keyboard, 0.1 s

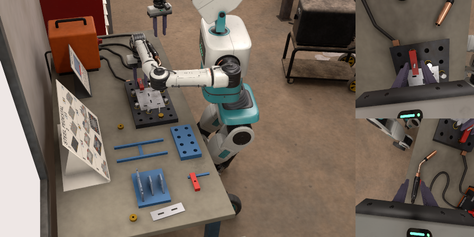R -81 1129 1996, 0 100 0, -92 0 -39, 40. L -174 1252 1694, 0 100 0, 97 0 25, 40. Base. Camera 1308, 1 66 75, 100 -2 0

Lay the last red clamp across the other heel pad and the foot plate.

L> d5 r10 s11 q3
